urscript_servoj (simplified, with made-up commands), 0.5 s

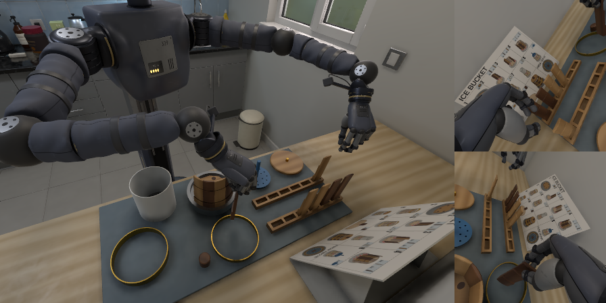R joints 77 40 -80 99 63 -59 28, 593 -102 1085, 2 0 -100, 83 56 2, 3, tips 15 38 125, 24 56 126, 6 55 126, -10 41 57, -22 41 51. L joints 88 34 -91 45 117 -60 -48, 718 265 1101, 0 0 -100, -64 77 0, 18, tips 15 -30 125, 24 -64 126, 6 -63 125, -10 -40 66, -21 -39 59. Torso joints 819. Base. Camera 802 -388 1530, -50 55 -67, 72 70 5
right: servoj([1.3494, 0.7066, -1.3971, 1.7335, 1.1049, -1.0268, 0.4893])
right: rq_move(248)
right: set_thumb([0.015, 0.038, 0.125])
right: set_index([0.024, 0.056, 0.126])
right: set_middle([0.006, 0.055, 0.126])
right: set_ring([-0.010, 0.041, 0.057])
right: set_little([-0.022, 0.041, 0.051])
left: servoj([1.5384, 0.5943, -1.5880, 0.7772, 2.0428, -1.0500, -0.8300])
left: rq_move(207)
left: set_thumb([0.015, -0.030, 0.125])
left: set_index([0.024, -0.064, 0.126])
left: set_middle([0.006, -0.063, 0.125])
left: set_ring([-0.010, -0.040, 0.066])
left: set_little([-0.021, -0.039, 0.059])
set_torso([0.819])
set_base([0.000, 0.000, 0.0000])

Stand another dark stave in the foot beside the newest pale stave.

right: servoj([1.2606, 1.0544, -1.3255, 1.9671, 1.6369, -0.9682, -0.3505])
right: rq_move(255)
right: set_thumb([0.016, 0.047, 0.122])
right: set_index([0.023, 0.050, 0.124])
right: set_middle([0.006, 0.051, 0.124])
right: set_ring([-0.010, 0.043, 0.056])
right: set_little([-0.021, 0.041, 0.051])
left: servoj([1.5376, 0.5953, -1.5878, 0.7775, 2.0429, -1.0490, -0.8314])
left: rq_move(206)
set_base([0.000, 0.000, -0.0002])
